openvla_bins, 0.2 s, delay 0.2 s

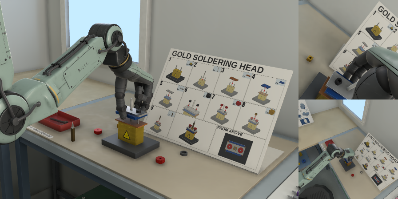R -52 32 1112, -3 95 31, 65 -22 73, 48, tips 20 21 149, 31 89 150, 8 89 150, -13 52 68. Camera 1360, 4 -95 -32

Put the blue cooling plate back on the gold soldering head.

128 131 129 128 128 128 74 128 128 128 128 128 128 128 128 128 128 128 128
